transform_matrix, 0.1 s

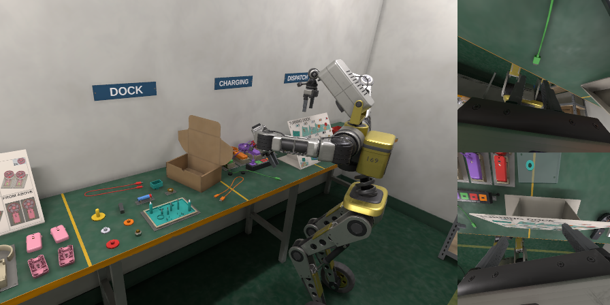R 381 -342 1111, 0 0 -100, 0 -100 0, 110. L 385 53 869, -57 -5 -82, 11 -99 -1, 32. Base. Camera -134 1325 1507, 50 -77 -40, -83 -56 5
right matrix: 1.000 0.000 0.000 0.381 0.000 -1.000 0.001 -0.342 0.000 -0.001 -1.000 1.111; gripper: 0.110
left matrix: 0.816 0.107 -0.567 0.385 0.093 -0.994 -0.054 0.053 -0.570 -0.009 -0.822 0.869; gripper: 0.032
base: 0.000 0.000 0.000

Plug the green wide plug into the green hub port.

left matrix: 0.762 0.124 -0.636 0.373 0.101 -0.992 -0.072 0.051 -0.640 -0.009 -0.769 0.845
